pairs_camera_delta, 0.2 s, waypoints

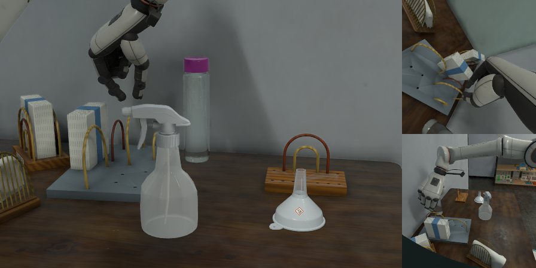R -155 -89 1189, 17 79 59, -98 7 18, 3, tips 21 49 176, 22 84 178, 9 62 105, -14 57 94, -30 55 85. Camera 400, -1 -96 -27

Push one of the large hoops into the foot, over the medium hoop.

position x=+1 y=+4 z=+1 grip=-1 thumb thumb_x=+0 thumb_y=+0 thumb_z=+0 index index_x=+0 index_y=+0 index_z=+0 middle middle_x=+0 middle_y=-1 middle_z=-1 ring ring_x=+0 ring_y=+0 ring_z=+0 little little_x=+0 little_y=+0 little_z=+0
